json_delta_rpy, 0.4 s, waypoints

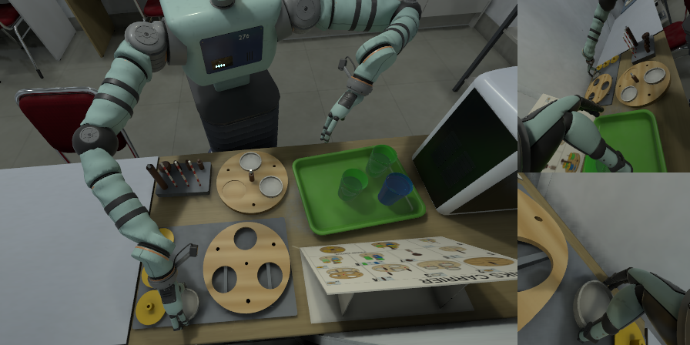R 702 -345 24, 0 0 -100, 99 -16 0, 75, tips 13 -3 105, 18 85 105, 4 84 105. L 433 197 204, 0 0 -100, -49 87 0, 81, tips 13 10 103, 18 -89 104, 3 -89 105. Base. Camera 829 -149 756, -51 14 -85, 33 94 -4

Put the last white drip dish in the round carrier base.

{"right": {"position": {"x": -0.5, "y": 0.4, "z": 2.5}, "grip": 0.71, "thumb": {"thumb_x": 0.0, "thumb_y": 17.5, "thumb_z": 1.2}, "index": {"index_x": 0.0, "index_y": -10.2, "index_z": 2.1}, "middle": {"middle_x": 0.0, "middle_y": -5.9, "middle_z": 0.5}}, "left": {"position": {"x": 0.1, "y": -0.2, "z": 0.0}, "thumb": {"thumb_x": 0.0, "thumb_y": -0.1, "thumb_z": 0.0}, "index": {"index_x": 0.1, "index_y": 0.1, "index_z": 0.0}}, "base": {"forward": 0.0, "left": -0.2, "turn_left": 0.0}}
